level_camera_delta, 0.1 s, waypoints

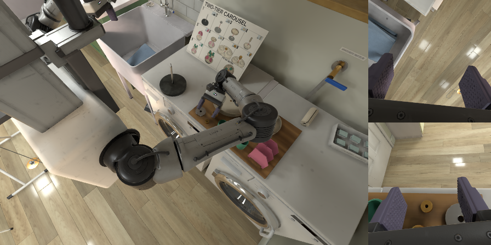R 94 680 422, -52 50 -69, -80 0 60, 73. L -362 451 756, 20 98 -7, -37 0 -93, 94. Base. Camera 770, -2 88 47, 100 2 0

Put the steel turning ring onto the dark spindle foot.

R500499501500500500500 L500500501 B500492513
